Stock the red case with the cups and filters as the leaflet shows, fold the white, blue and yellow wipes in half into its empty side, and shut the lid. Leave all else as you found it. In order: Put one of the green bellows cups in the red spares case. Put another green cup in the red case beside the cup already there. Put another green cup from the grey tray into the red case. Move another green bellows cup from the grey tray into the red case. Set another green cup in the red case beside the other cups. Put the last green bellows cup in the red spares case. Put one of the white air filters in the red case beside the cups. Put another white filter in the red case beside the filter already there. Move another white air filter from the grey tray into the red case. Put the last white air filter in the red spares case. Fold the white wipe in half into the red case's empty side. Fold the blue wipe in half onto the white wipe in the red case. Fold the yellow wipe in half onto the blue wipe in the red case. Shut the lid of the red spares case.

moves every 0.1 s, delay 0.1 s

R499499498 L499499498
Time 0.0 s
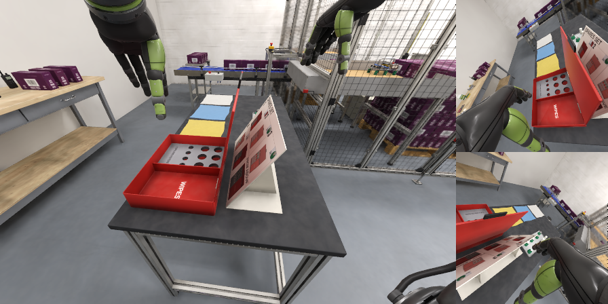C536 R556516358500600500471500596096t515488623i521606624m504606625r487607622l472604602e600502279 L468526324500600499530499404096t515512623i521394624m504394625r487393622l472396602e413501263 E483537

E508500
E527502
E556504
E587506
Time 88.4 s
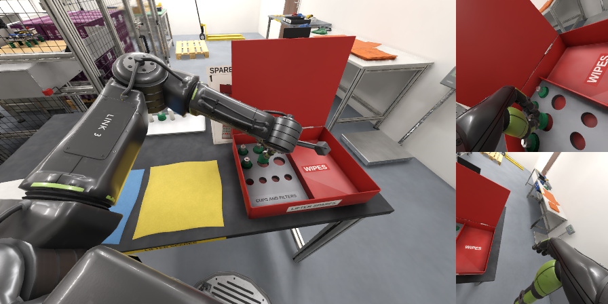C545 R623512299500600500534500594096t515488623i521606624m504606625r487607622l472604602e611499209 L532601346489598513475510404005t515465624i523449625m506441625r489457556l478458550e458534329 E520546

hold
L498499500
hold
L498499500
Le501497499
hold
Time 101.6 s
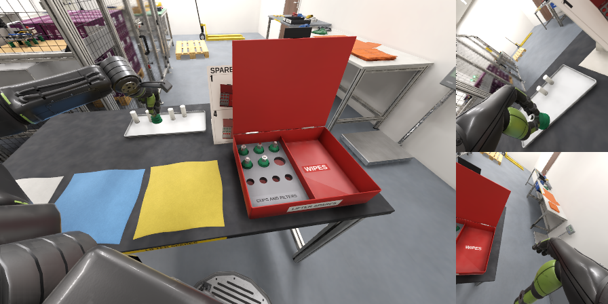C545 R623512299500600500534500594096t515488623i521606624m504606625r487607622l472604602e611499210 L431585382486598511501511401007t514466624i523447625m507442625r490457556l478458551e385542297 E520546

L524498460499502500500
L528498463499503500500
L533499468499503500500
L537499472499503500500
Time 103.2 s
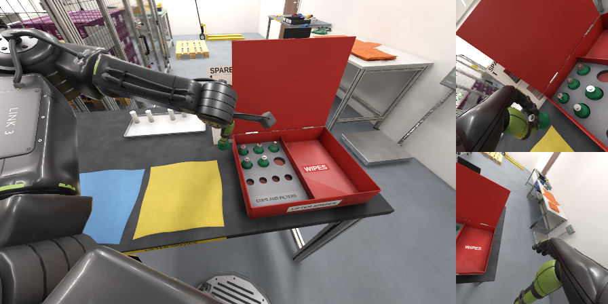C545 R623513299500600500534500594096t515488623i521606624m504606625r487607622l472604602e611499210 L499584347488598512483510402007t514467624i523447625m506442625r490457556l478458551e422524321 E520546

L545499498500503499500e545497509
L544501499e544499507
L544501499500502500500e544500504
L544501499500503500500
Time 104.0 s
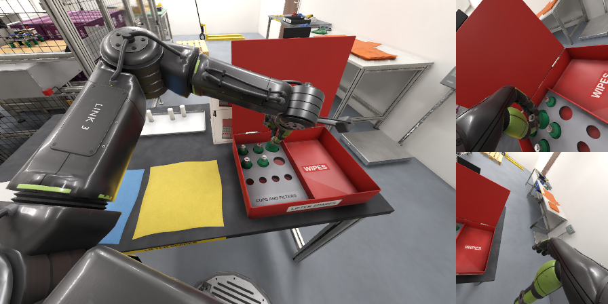C545 R623512299500600500534500594096t515488623i521606624m504606625r487607622l472604602e611499210 L538586347489598513476510403007t515467624i523447625m506442624r490457556l478458551e461524325 E520546

L524522503500501499500e526513498
L511526502i499506498m500508497
L502526502
L499521502t500489497i499505498m500507497
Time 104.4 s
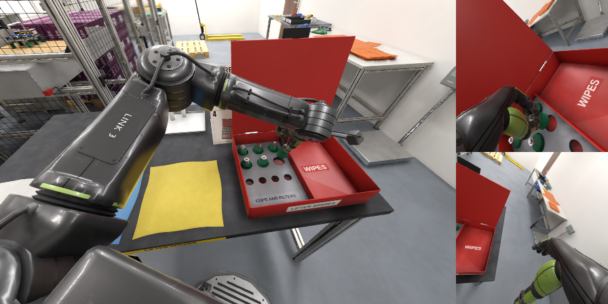C545 R623513299500600500534500594096t515488623i521606624m504606625r487607622l472604602e610499210 L547597348489599513475510404006t515466624i524447625m506442625r490457556l478458551e472530325 E520546

L498512501t500491498i499503499m500506498
L499504499
L499500499
hold
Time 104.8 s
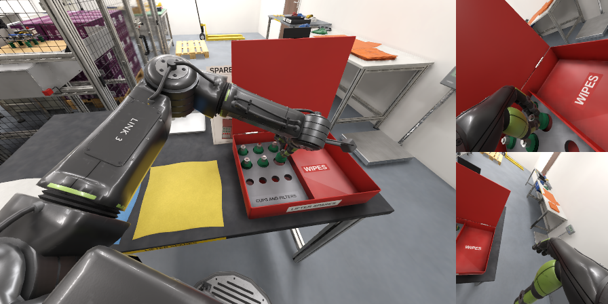C545 R623513299500600500534500594096t515488623i521606624m504606625r487607622l472604602e611499209 L548601348489599513475510404007t514466624i524447625m506442625r490457556l478458551e473534326 E520546

hold
hold
hold
L498498500
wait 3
L498502500
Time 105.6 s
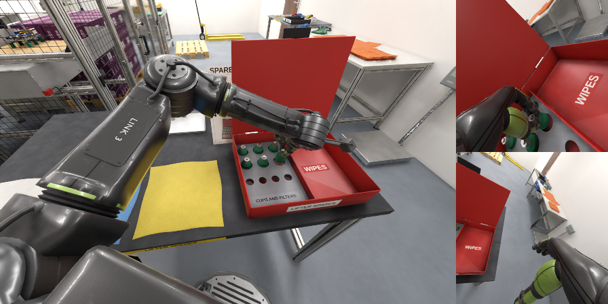C545 R623513299500600500534500594096t515488623i521606624m504606625r487607622l472604602e611499209 L547601349489599513475510404007t514466624i524447625m506442625r490457556l478458551e472534326 E520546

L497505501
L497507501
L498507500
L499507499
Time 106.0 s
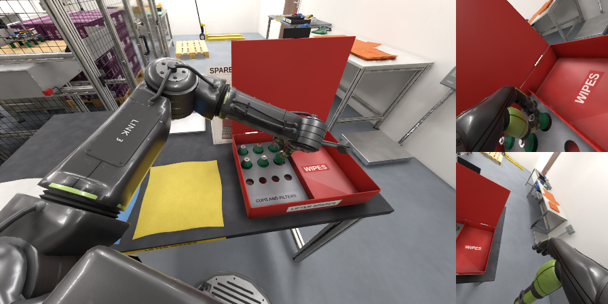C545 R623513299500600500534500594096t515488623i521606624m504606625r487607622l472604602e611499209 L547604349489599513475510404007t514466624i524447625m506442625r490457556l478458551e472535326 E520546

L499507499
L499507499
L499506500
L498503500
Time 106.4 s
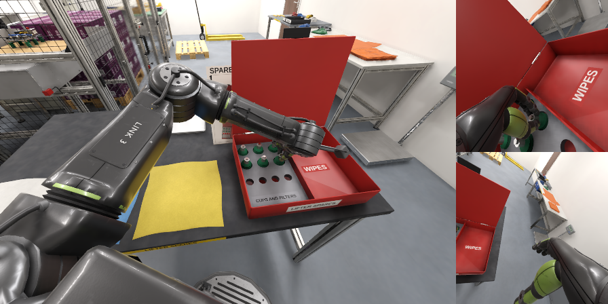C545 R623513299500600500534500594096t515488623i521606624m504606625r487607622l472604602e611499209 L547608349489599513475510404007t514466624i524447625m506442625r490457556l478458551e473538326 E520546

L498500499e502498499
hold
hold
Lt500493498i500502500m500505498
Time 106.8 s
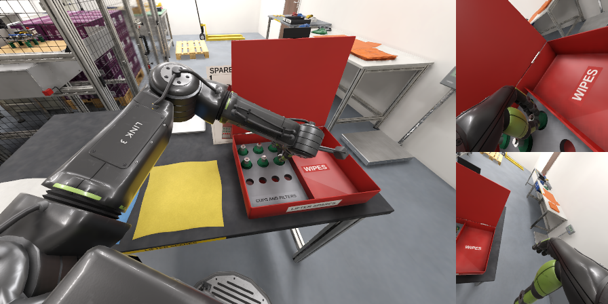C545 R623513299500600500534500594096t515488623i521606624m504606625r487607622l472604602e611499210 L547608349489599513475510404007t514466624i524447625m506442625r490457556l478458551e473537326 E520546

Lt500498499i500501500m500502499
Lt500501500i500499500m500499500
Lt500503500i500497500m500497500
Lt500505500i500495500m500495500
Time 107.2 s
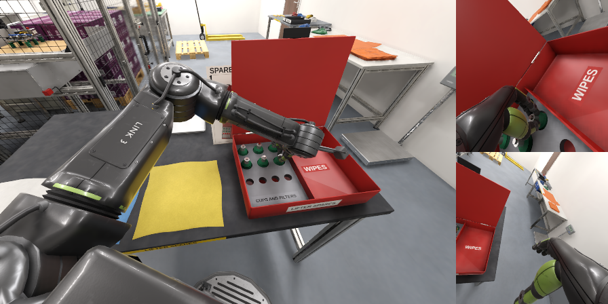C545 R623513299500600500534500594096t515488623i521606624m504606625r487607622l472604602e611499209 L547608349489599513475510404009t515468624i524446626m506441625r490457556l478458551e473537326 E520546

Lt500513500i500482500m500486500r500502504l501502504
Lt500509500i500483500m500488500r500501504l500501503
Lt500505500i500489500m500494500r500502507l501502506
Ll500500503
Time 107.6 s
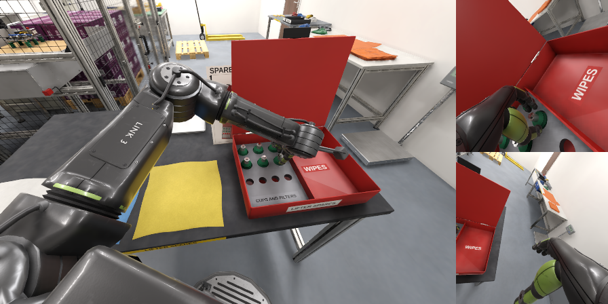C545 R623513299500600500534500594096t515488623i521606624m504606625r487607622l472604602e611499209 L547608349489599513475510404034t514478625i524430626m506428625r490459559l478460554e473537326 E520546

Lt501499500r500500503l500500503
Lr500500502l500500502
Lr500500502
hold
Lr500500502l501500501
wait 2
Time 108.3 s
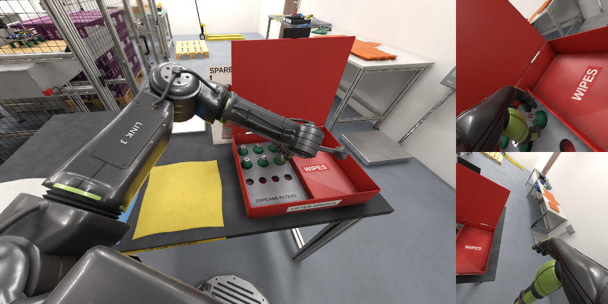C545 R623513299500600500534500594096t515488623i521606624m504606625r487607622l472604602e611499209 L547608349489599513475510404033t515477624i524429626m506429625r490459566l478460559e473537326 E520546

L499491499l500501501
L499481499
L497471499
L494467498
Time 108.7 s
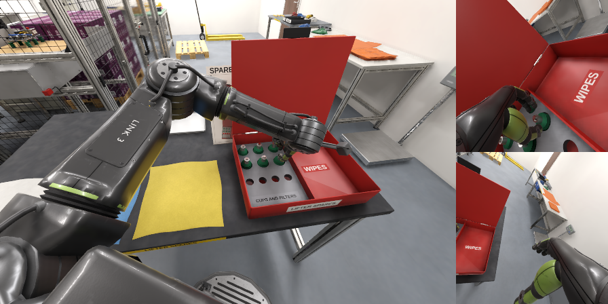C545 R623513299500600500534500594096t515488623i521606624m504606625r487607622l472604602e611499209 L547603349490599513475510404033t515477624i524429626m506429625r490460566l478461560e472536326 E520546

L485466498e485478498
L474469498500499501500
L464477498
L457487498500499500500
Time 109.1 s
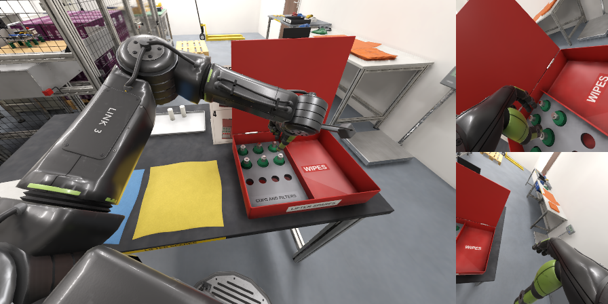C545 R623513299500600500534500594096t515488623i521606624m504606625r487607622l472604602e610499210 L539589348489598513476510403033t515477624i524429626m506429625r490459566l478461560e465527326 E520546

L453493498500498500500
L452495498500498500500e458494499
L454497498e458494496
L454496498500499500500
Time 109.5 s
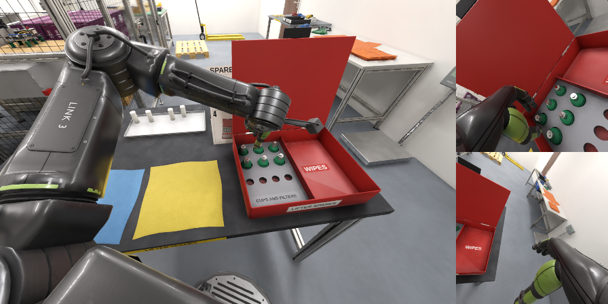C545 R623513299500600500534500594096t515488623i521606624m504606625r487607622l472604602e611499209 L519587347489599513478511403033t515477624i524429626m506429625r490459566l478461560e447524326 E520546

L453497498500498500500
L453498499500498501500
L453499501500498501500
L453498503e454506484
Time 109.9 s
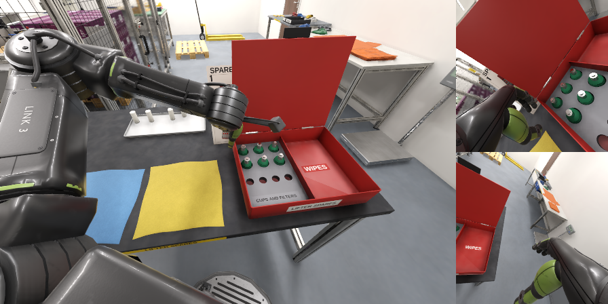C545 R623512299500600500534500594096t515488623i521606624m504606625r487607622l472604602e611499210 L500586347489598513480511403033t515477624i524429626m506429625r490459566l478461560e427524323 E520546

L453499507500498500500e455508481
L454499512500497500500e457510479
L457500517
L459500521500498501500
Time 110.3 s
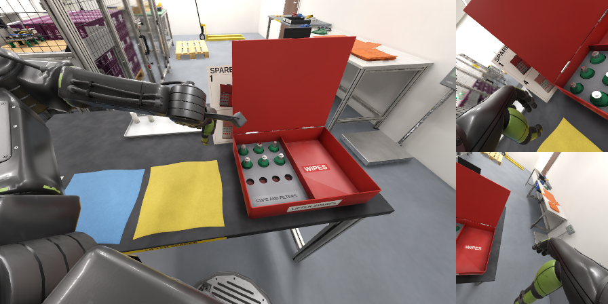C545 R623512299500600500534500594096t515488623i521606624m504606625r487607622l472604602e611499210 L480586351489599513483511402033t515477624i524429626m506429625r490459566l478461560e408528315 E520546

L461500524500497501500
L462500527500497500500
L464501529500498500500
L466500531500498500500
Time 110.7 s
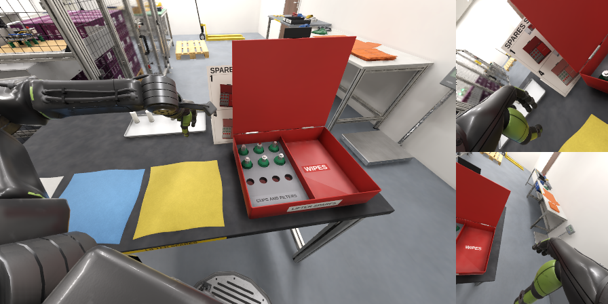C545 R623512299500600500534500594096t515488623i521606624m504606625r487607622l472604602e611499210 L466586360488599512486510401033t515477624i524429626m506429625r490459566l478461560e395535307 E520546

L469500533500498500500e492504492
L471501534501498500500
L473501536501498500500
L474502537
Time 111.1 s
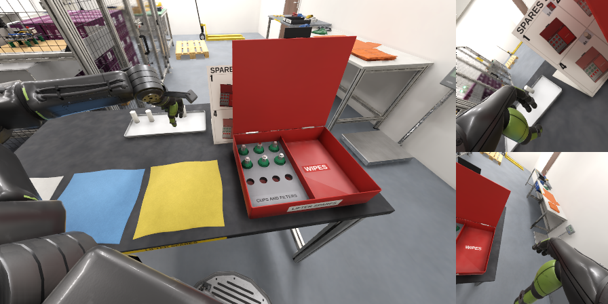C545 R623512299500600500534500594096t515488623i521606624m504606625r487607622l472604602e611499210 L450587377488599511489510401033t515477624i524429626m506429625r490459566l478461560e390538303 E520546

L477503538
L478504539501499500500
L479504540501498500500
L481504540e516496515
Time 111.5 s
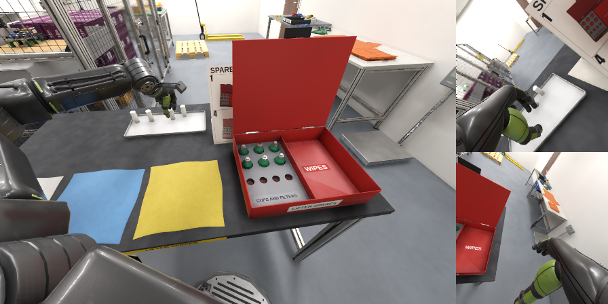C545 R623512299500600500534500594096t515488623i521606624m504606625r487607622l472604602e611499210 L440589394487599511491510401033t515477624i524429626m506429625r490459566l478461560e393539306 E520546

L484505539
L486504538
L490504534500499500500
L493504530
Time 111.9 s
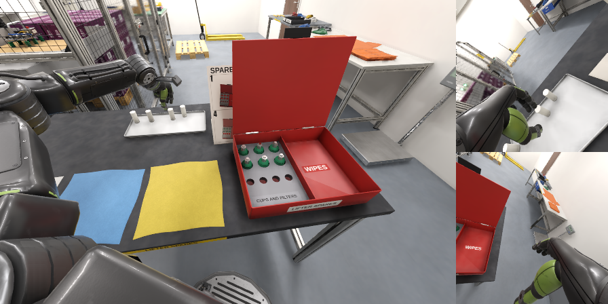C545 R623512299500600500534500594096t515488623i521606624m504606625r487607622l472604602e611499209 L432592411487599511492510401033t515477624i524429626m506429625r490459566l478461560e401539313 E520546

L496503523
L498501516
L499500507
hold
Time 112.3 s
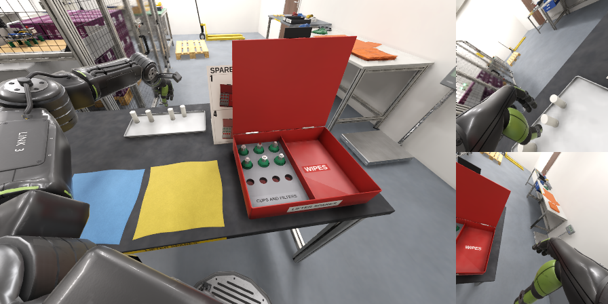C545 R623512299500600500534500594096t515488623i521606624m504606625r487607622l472604602e611499209 L430593421487599511493510401033t515477624i524429626m506429625r490459566l478461560e409541319 E520546

hold
hold
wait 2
L501499499
hold
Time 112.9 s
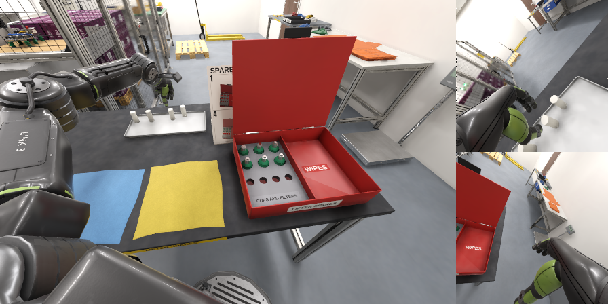C545 R623512299500600500534500594096t515488623i521606624m504606625r487607622l472604602e611499209 L430593421487599511493510401033t515477624i524429626m506429625r490459566l478461560e410541319 E520546

hold
hold
L501505499t500505500i500496500m500496500
L500511500
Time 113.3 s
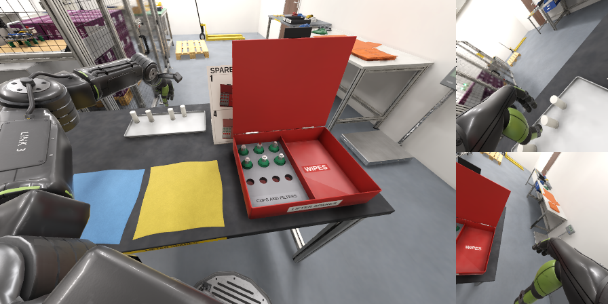C545 R623512299500600500534500594096t515488623i521606624m504606625r487607622l472604602e611499209 L431594421487599511493510401033t515477624i524429626m506429625r490459566l478461560e410541320 E520546

L500514501t500504500
L500515501
L500516500
L500515499
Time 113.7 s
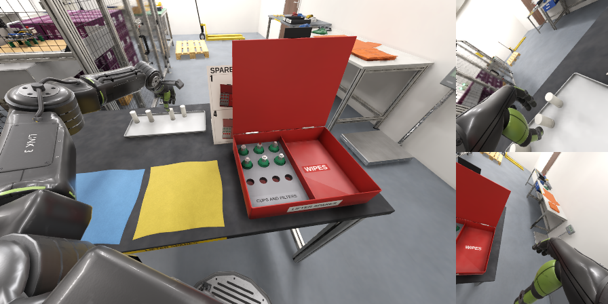C545 R623512299500600500534500594096t515488623i521606624m504606625r487607622l472604602e611499209 L431601421487599511493510401042t515482624i524425626m506425625r490459566l478461560e411544320 E520546

L500513499e503503502
L500510499
L500505499
hold
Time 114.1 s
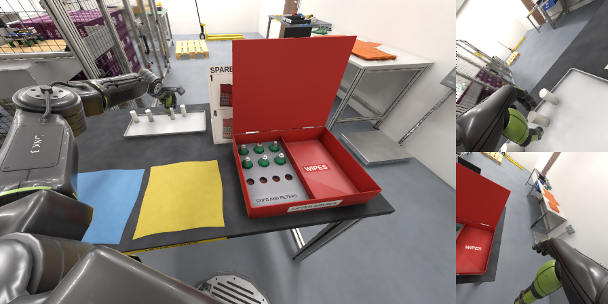C545 R623512299500600500534500594096t515488623i521606624m504606625r487607622l472604602e611499209 L431606421487599511492510401042t515482624i524425626m506425625r490459566l478461560e411545321 E520546

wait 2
Lt500494500i500506500m500505500
hold
Lt500494500i500506500m500505500
Lt500495500i500507500m500505500
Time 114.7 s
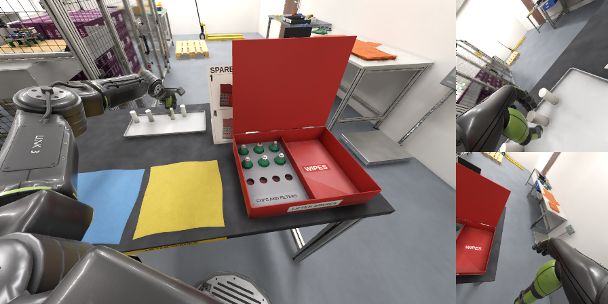C545 R623512299500600500534500594096t515488623i521606624m504606625r487607622l472604602e611499209 L431606421487599511493510401034t515478625i524429626m506429625r490459566l478461560e411546321 E520546

Lt500496500i500507500m500505500
Lt500496500i500507500m500505500
Lt500495500i500507500m500505500
Lt500495500i500507500m500505500
